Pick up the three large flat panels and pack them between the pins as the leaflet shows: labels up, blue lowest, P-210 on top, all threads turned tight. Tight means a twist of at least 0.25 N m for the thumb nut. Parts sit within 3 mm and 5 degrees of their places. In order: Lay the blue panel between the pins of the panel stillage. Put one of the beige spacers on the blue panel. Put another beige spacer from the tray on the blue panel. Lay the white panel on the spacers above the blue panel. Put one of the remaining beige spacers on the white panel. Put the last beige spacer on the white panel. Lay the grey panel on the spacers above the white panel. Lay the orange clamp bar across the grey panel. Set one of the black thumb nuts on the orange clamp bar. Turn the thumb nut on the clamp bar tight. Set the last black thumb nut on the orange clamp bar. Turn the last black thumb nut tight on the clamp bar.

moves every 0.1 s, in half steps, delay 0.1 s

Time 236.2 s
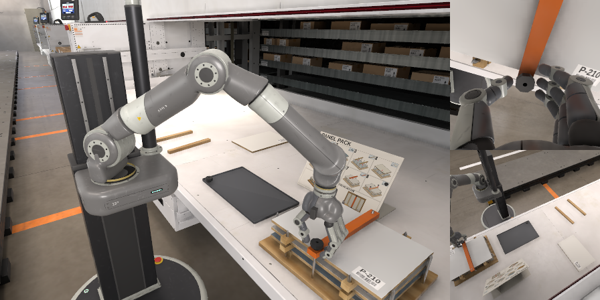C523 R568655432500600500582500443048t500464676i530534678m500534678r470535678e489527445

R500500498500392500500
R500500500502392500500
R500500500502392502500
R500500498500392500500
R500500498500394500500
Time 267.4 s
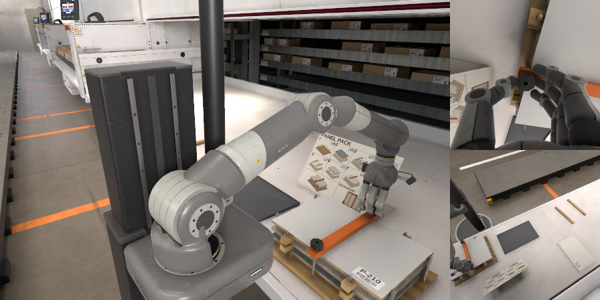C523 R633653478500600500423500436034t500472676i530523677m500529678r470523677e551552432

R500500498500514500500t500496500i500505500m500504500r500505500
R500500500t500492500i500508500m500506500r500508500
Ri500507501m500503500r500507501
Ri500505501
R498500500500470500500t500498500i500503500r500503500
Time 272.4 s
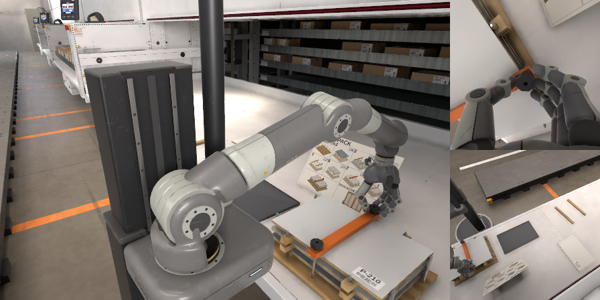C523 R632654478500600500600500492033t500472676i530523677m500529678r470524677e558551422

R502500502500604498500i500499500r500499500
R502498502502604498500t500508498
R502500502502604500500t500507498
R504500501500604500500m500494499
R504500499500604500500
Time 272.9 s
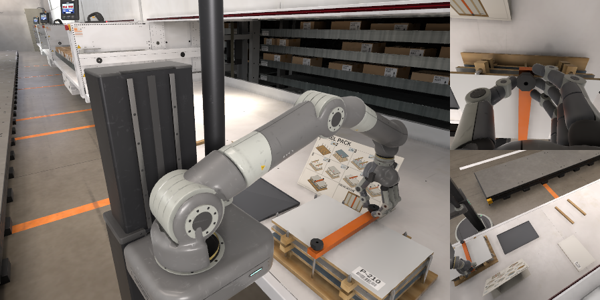C523 R632654478500600500549500413033t500473675i530522677m500529678r470523677e555551426

R503500497500604498500t500505499m500494499r500501500
R503500497500604498500
R502500498500604500500t500504499i500501500m500495499
R502500498500606500500t500502499m500498499
R502500498500604500500t500500499i500501500m500501500r500499500
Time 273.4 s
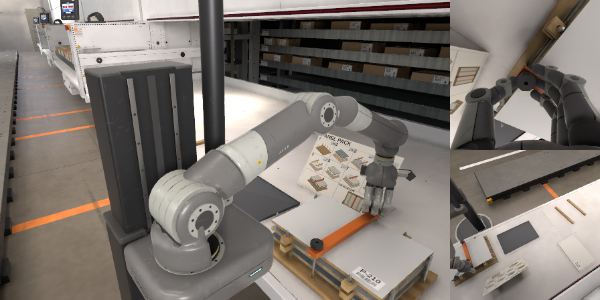C523 R632654478500600500453500412033t500473676i530522677m500529678r470524677e552552431

R500500498500584500500t500499500i500501500m500502500r500501500
R500500498500544500500t500497500i500503500m500503500r500503500
Rt500496500i500504500m500504500r500505500
Rt500492500i500509500m500506500r500508500
Ri500509501m500503500r500507501
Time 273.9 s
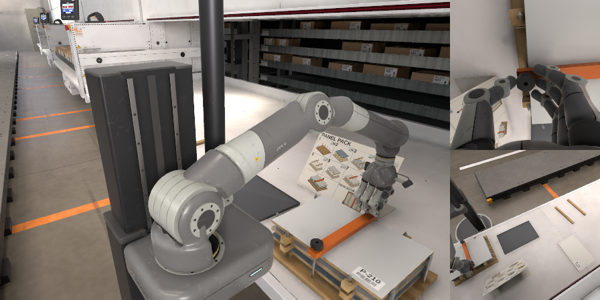C523 R633654478500600500411500454039t500470676i530525677m500532678r470526677e550552433

Rm500501500r500505501
R498498500500494500500t500498500m500499500r500503501
R498498500500458500500
R500500500500418500500i500501500
R502500500500400500500r500501500
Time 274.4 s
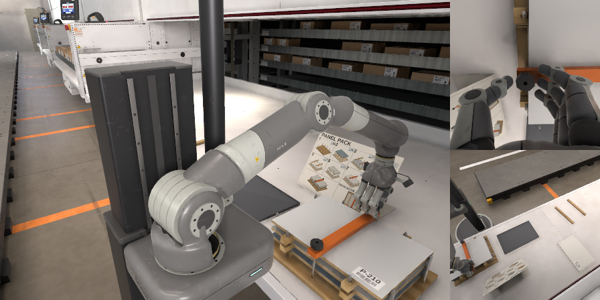C523 R632654478500600500418500442048t500463676i530534678m500535678r470534678e551552433

R500498500500396500500
R500498498500396500500
R500500498500396500500
R500500500500396500500
R498500500500396500500
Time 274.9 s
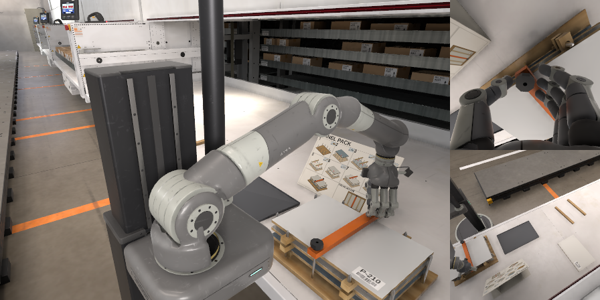C523 R633654478500600500503500400048t500463676i530534678m500535678r470534678e554551428

R498498498500396500500
R500500498500396500500
R500500500500396500500
R498500500500398502500
R500500498500400500500
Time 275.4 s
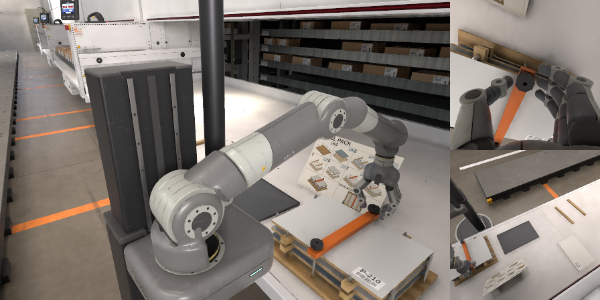C523 R632654478501600500586499449048t500463676i530534678m500535678r470534678e556551424

R500500498500400500500
R500498498500400500500
R500500500500402500500
R500500500500402500500
R500500498498400500500
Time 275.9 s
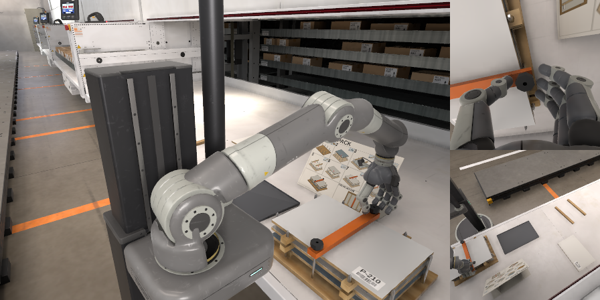C523 R632654478501600500591499541048t500463676i530534678m500535678r470534678e559551420

R500498498498400500500
R502498500500402502500
R500500500500402502500
R500500500500400500500
R500500500500400500500
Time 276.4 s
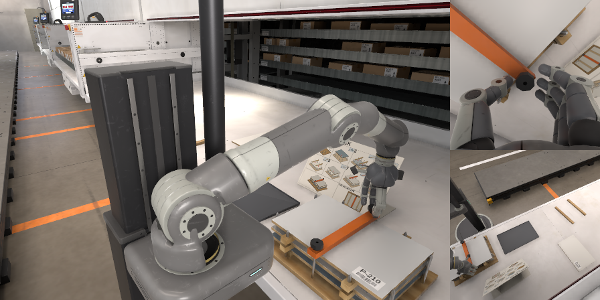C523 R633654478500600500519500598048t500463676i530534678m500535678r470534678e561553417

R500500500500400500500e512512481
R500500500500400500500t500505500i500495500m500495500r500495500
R502498500500402500500e511512483
R500498500500404500500t500505500i500495500m500495500r500495500e514514481
R500500498500434500500t500505500i500495500m500495500r500495500
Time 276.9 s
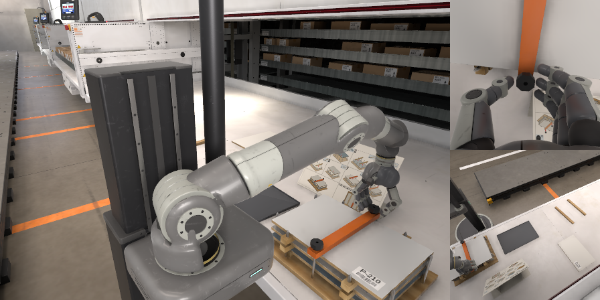C523 R633653478500600500430500572042t500466676i530531678m500532678r470531678e564555413

R500500500500478500500t500505500i500495500m500499500r500495500
R500500500500530500500t500502500i500499500m500498500r500499500e492494512
R500500500500576500500t500509497i500497499m500494498r500497499e484484522
R498498500500598500500t500515495i500494498m500490497r500494498
R498498500500600500500
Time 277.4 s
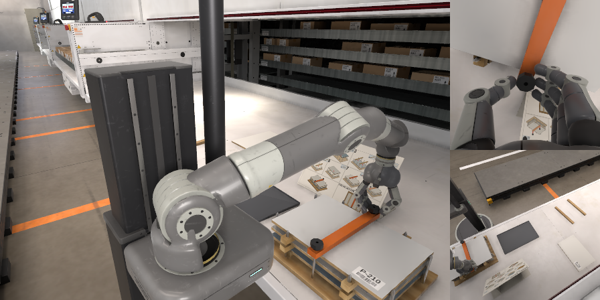C523 R633654478500600500429500571035t500471675i530526678m500530678r470526678e564555413

R498498500500600500500i500495499m500491498r500495499
R497498503500600500500t500510497m500490498
R497498505500600500500t500508498i500499500r500499500
R497498505500600500500t500507498i500501500m500491498r500501500
R499498504500598498500t500506499i500502501m500493499r500502501
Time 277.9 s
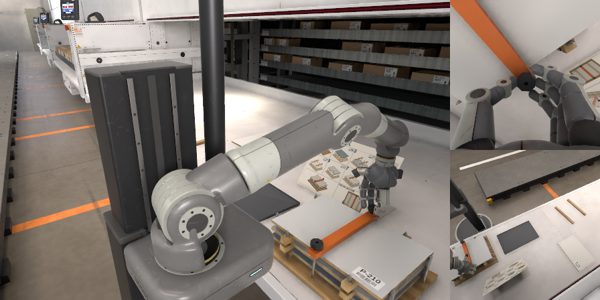C523 R633654477500600500518500598032t500473675i530520676m500529678r470520676e562553416

R499500504500600498500m500494499
R499500504500600500500t500506498i500502501m500495499r500502501
R499500504502600500500t500505498r500502500
R500500502502600500500t500504498i500502500m500496499r500502500
R500500502500600500500t500504499
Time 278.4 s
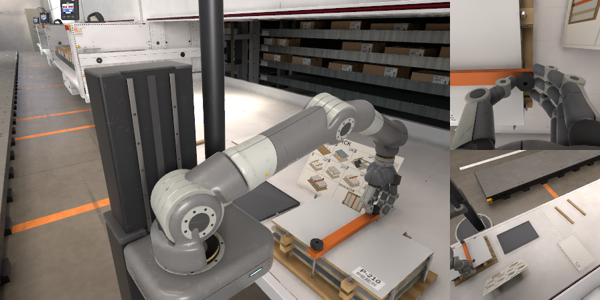C523 R632654478500600500591500542033t500472676i530522677m500528678r470522677e559552420

R500500502500600500500t500505499
R500500502500600500500t500508498i500499500m500495499r500499500
R500500502500600498500t500509498m500494499
R502500502500602498500t500508498
R502500502500604500500t500507498
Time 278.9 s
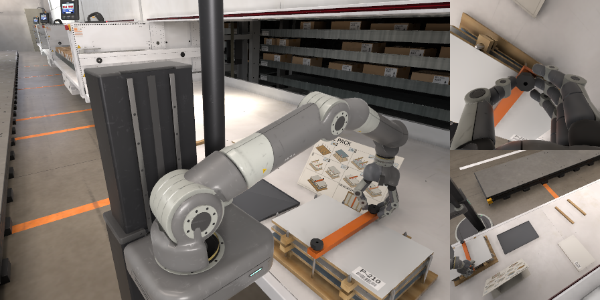C523 R632654478500600500587500450033t500472675i530522677m500528678r470523677e556551424

R504500501500604500500t500505498
R504500499500604498500t500504499i500501500m500495499r500501500
R502500500500604498500
R502500500500606500500t500503499
R502500498500606500500
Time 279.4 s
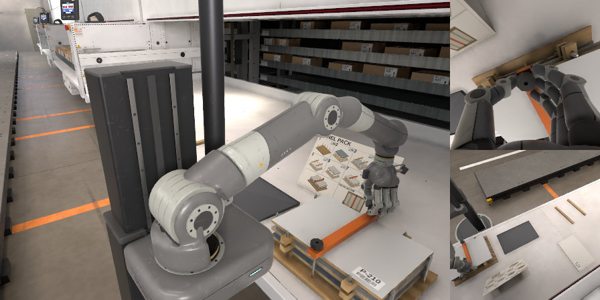C523 R632654478500600500505500400033t500473675i530523677m500529679r470523677e554551429

R502500498500604498500m500495499
R502500498500604498500t500501500m500498500
R502500498500602500500t500499500m500501500
R500500498500572500500t500498500i500502500m500502500r500502500
R498502500500530500500t500497500i500504500m500504500r500504500
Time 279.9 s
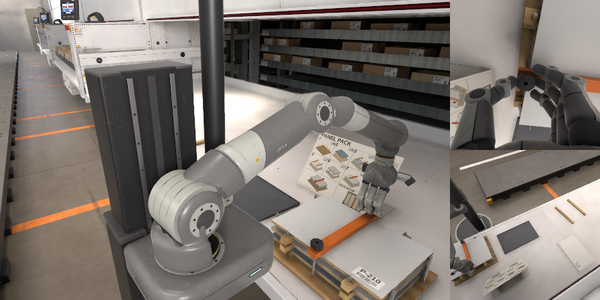C523 R633654478500600500418500442034t500472676i530523677m500529679r470523677e551553433

Rt500496500i500505500m500504500r500505500
Rt500493500i500509501m500505500r500508501
Rm500502499r500507501
R500498500500494500500t500496500
R500498500500460500500i500503500r500503500
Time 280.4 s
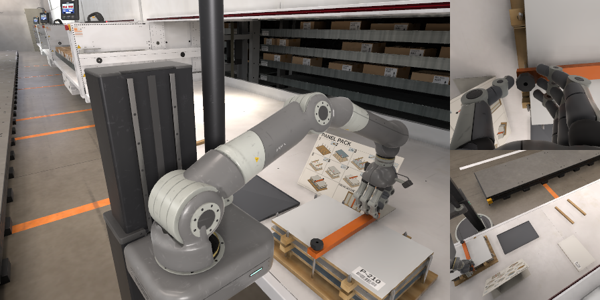C523 R633654478500600500411500454047t500465676i530532678m500535679r470531678e550553433

R500500500500418500500
R498500500500398500500
R498498500500396500500
R500498498500396500500
R500498500500396500500
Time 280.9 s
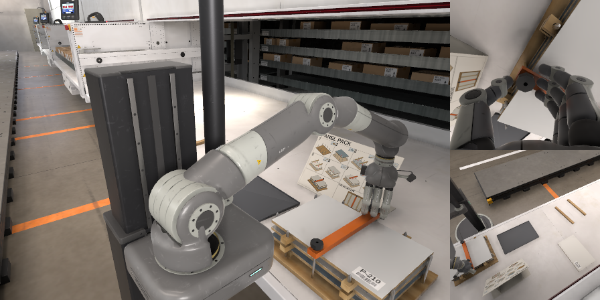C523 R633654478500600500464500407048t500463676i530534678m500535678r470534678e552552430

R500500500500396500500
R498500500500396502500
R500500498500396502500
R500500500500396500500
R500498498500396500500
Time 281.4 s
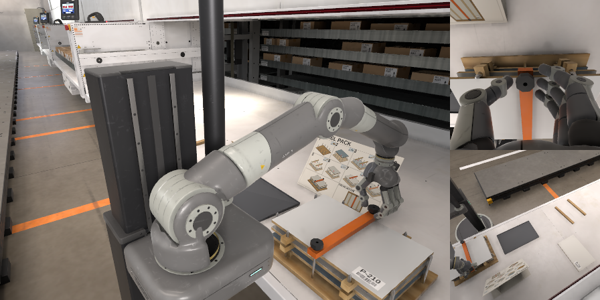C523 R633654478500600500559500419048t500463676i530534678m500535678r470534678e555551426

R498498498500398500500
R500500498500400500500
R500500500500400502500
R500500500500400502500
R500500498500402500500
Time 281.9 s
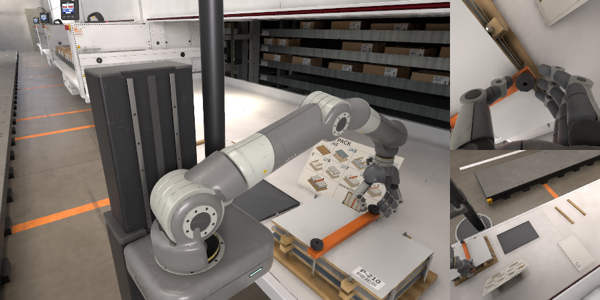C523 R632654478500600500600500504048t500463676i530534678m500535678r470534678e558551422

R500498498500402500500
R500498500500400500500
R500500500500400500500
R500500500500400500500
R500498500500402500500
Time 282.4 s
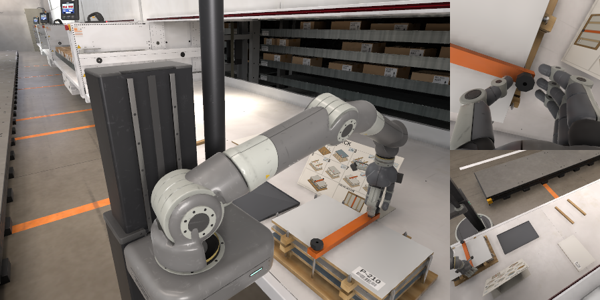C523 R633654478500600500554500584048t500463676i530534678m500535678r470534678e560552418

R500500500500402500500
R500500498498400500500e513512483
R502500498498400500500
R502500500500400500500t500505500i500495500m500495500r500495500
R498500502500400500500e511512483
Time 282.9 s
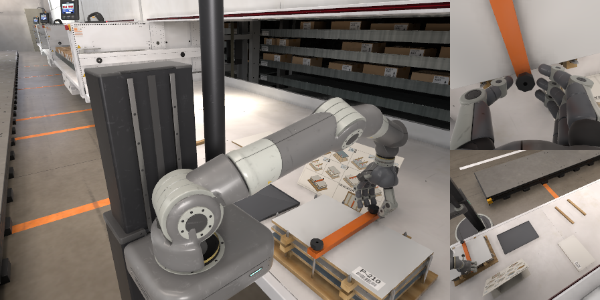C523 R633654477500600500462501593048t500463676i530534678m500535678r470534678e563554415

R500500500500404500500t500505500i500495500m500495500e513516477
R502500500500436500500t500505500i500495500m500495500r500496500
R500498500500478500500t500505500i500495500m500500501r500496500
R498500500500530500500t500501500i500501500m500499500r500501500e492492512
R500500498500576500500t500506498i500498499m500496498r500498499e485484524
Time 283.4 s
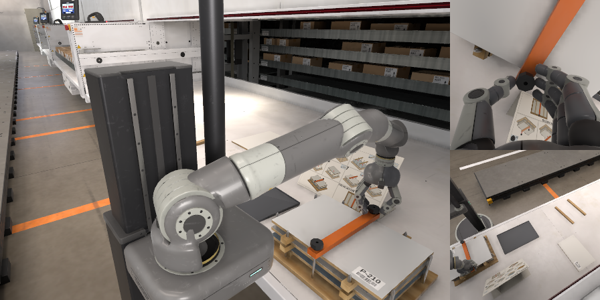C523 R633654478500600500413500549037t500470676i530527678m500530679r470528678e565557411

R498498500500596500500t500513495i500495498m500492497r500495498
R500498500500600500500t500515495i500493498m500491498r500493498
R498498500500600500500t500513496
R496498501500600500500t500512496i500496499m500490498r500496499
R497498503500600500500t500511497i500498500r500498500
